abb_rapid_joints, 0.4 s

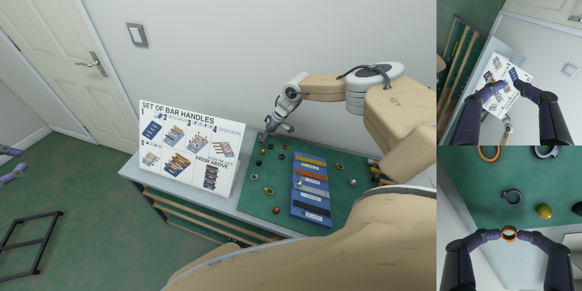R joints 86 49 -115 60 -49 15 -17, 480 -467 847, 19 12 -97, -55 83 0, 24, tips 0 -21 130, 0 20 130. L joints 121 71 -108 119 -46 6 -46, 462 272 1130, 55 -51 -67, 77 0 64, 14, tips 0 16 146, 0 -15 147. Torso joints 545. Base. Head -26 49. Camera 89 -34 1412, 59 -29 -75, -44 -90 0
T_ROB_R: MoveAbsJ [85.7,49.4,-115.5,59.7,-49.5,15.3,-16.7], vmax, fine, tool0;
T_ROB_R: g_MoveTo 24.1;
T_ROB_R: Set_thumb [0.0,-20.9,129.8];
T_ROB_R: Set_index [0.0,19.8,130.1];
T_ROB_L: MoveAbsJ [120.6,71.1,-107.8,119.2,-46.2,6.3,-46.4], vmax, fine, tool0;
T_ROB_L: g_MoveTo 13.8;
T_ROB_L: Set_thumb [0.0,15.6,145.8];
T_ROB_L: Set_index [0.0,-14.8,146.7];
Set_torso [545.3];
Set_base [0.0,0.0,0.0];
Set_head [-25.9,48.7];

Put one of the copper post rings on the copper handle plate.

T_ROB_R: MoveAbsJ [87.3,49.9,-115.4,60.6,-51.2,15.4,-16.7], vmax, fine, tool0;
T_ROB_R: g_MoveTo 9.1;
T_ROB_R: Set_thumb [0.0,-18.9,128.9];
T_ROB_R: Set_index [0.0,16.6,128.9];
T_ROB_L: g_MoveTo 13.7;
T_ROB_L: Set_thumb [0.0,15.7,145.8];
T_ROB_L: Set_index [0.0,-14.6,146.9];
